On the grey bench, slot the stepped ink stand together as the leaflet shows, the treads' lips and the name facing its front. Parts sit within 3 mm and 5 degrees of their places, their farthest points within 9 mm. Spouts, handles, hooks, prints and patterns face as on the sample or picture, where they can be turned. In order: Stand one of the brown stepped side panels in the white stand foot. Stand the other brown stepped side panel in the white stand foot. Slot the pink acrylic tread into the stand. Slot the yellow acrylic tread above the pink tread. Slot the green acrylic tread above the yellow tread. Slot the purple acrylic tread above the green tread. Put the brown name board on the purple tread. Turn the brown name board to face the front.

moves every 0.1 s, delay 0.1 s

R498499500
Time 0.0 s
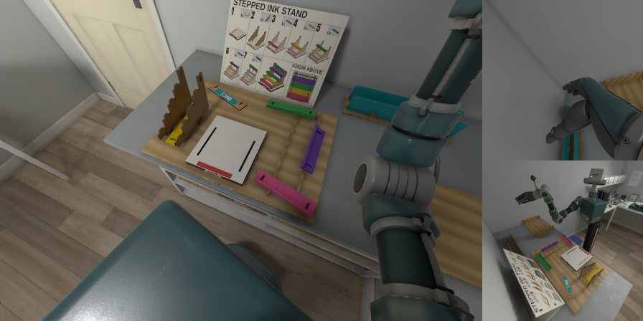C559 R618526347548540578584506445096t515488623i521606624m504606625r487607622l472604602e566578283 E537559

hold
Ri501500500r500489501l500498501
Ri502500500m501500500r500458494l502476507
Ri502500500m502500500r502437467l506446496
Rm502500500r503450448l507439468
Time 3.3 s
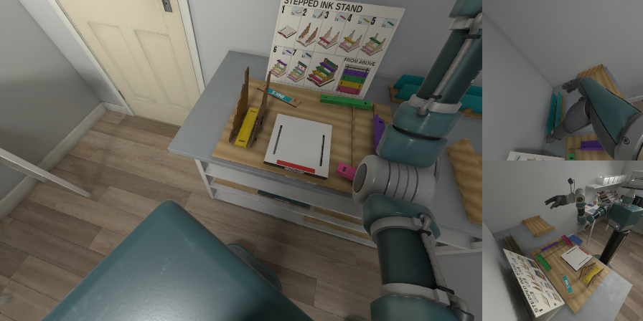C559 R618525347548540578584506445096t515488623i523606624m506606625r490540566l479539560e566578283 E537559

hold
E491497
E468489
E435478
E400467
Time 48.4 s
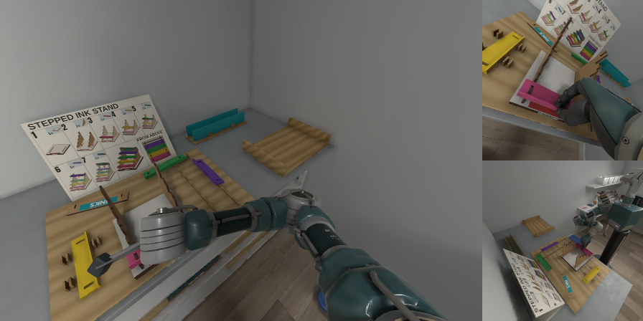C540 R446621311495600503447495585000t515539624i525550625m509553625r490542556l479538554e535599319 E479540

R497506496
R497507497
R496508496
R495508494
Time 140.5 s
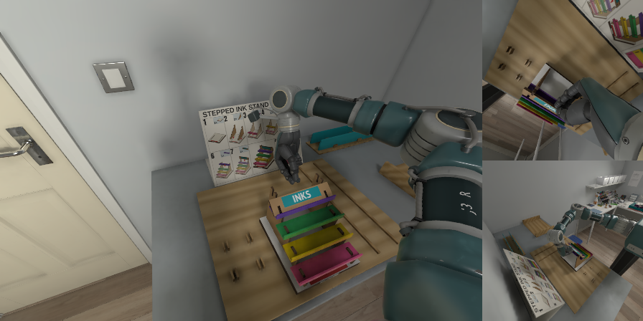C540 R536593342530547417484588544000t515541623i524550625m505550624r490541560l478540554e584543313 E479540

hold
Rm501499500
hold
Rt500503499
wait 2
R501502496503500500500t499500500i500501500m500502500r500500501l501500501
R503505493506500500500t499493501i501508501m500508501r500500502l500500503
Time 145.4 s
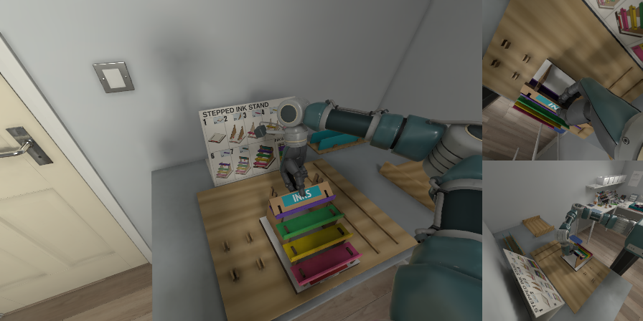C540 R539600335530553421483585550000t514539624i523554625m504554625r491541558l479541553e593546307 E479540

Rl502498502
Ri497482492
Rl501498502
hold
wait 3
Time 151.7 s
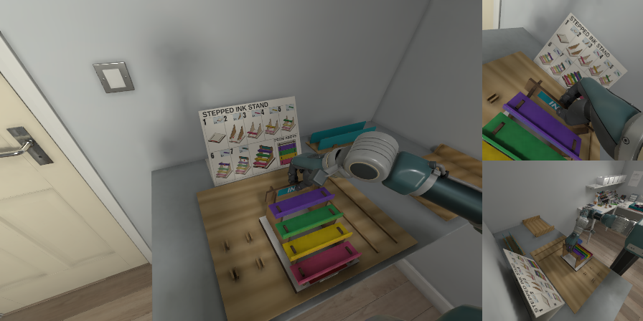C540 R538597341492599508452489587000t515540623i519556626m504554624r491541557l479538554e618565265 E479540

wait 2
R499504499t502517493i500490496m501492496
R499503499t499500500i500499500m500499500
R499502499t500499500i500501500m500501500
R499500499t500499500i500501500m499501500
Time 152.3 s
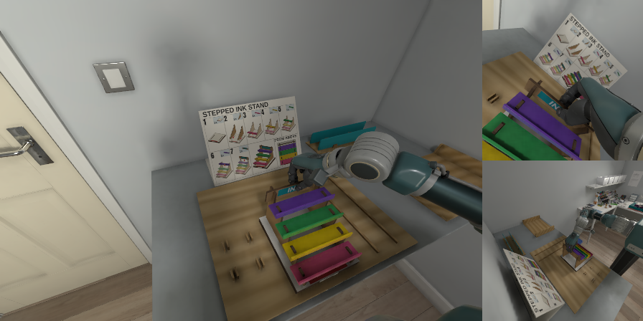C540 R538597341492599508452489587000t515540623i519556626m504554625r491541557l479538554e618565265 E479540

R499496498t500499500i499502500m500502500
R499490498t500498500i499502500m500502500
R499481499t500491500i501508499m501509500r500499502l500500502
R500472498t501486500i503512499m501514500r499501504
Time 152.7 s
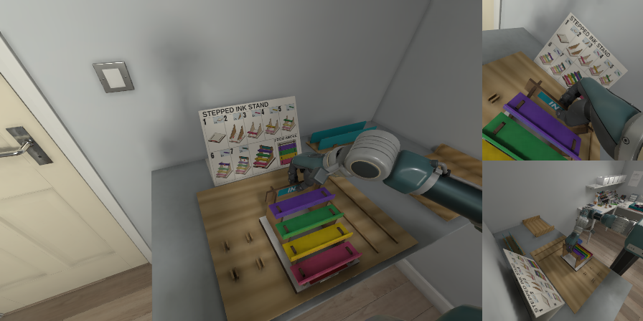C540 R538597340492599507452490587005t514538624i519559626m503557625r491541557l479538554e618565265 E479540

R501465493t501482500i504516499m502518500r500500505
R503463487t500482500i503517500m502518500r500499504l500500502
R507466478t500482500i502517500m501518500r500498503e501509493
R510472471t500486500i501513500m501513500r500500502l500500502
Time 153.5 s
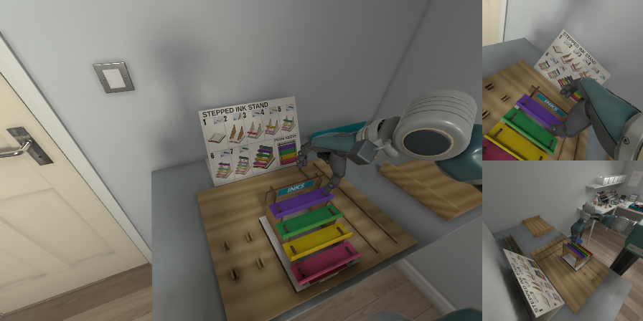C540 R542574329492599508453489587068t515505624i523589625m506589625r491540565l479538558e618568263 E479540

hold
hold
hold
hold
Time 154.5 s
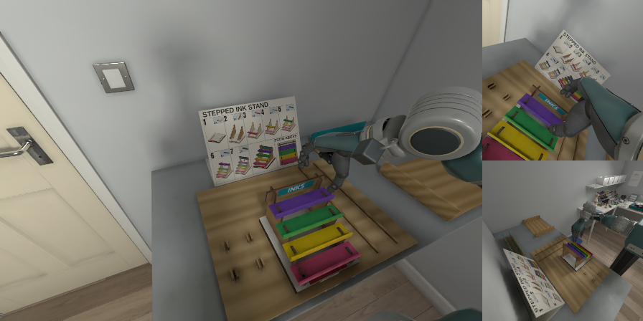C540 R543574328492599508452490587069t515505624i523589625m506589625r491540566l479539559e618568262 E479540

done
